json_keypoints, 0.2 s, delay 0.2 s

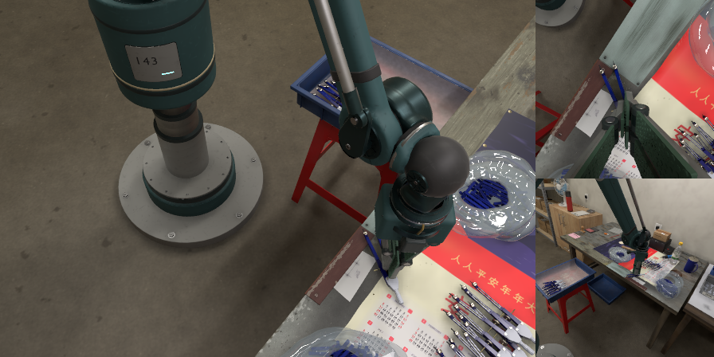R 722 462 784, 0 0 -100, 17 98 0, 0. Camera 1083 197 1635, -55 5 -83, 9 100 0
{"arm": {"points": [721.6, 461.8, 904.0, 719.8, 452.3, 784.0, 723.3, 472.0, 784.0]}}

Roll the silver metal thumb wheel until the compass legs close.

{"arm": {"points": [747.6, 467.5, 899.8, 746.3, 458.3, 779.8, 749.7, 478.0, 779.9]}}
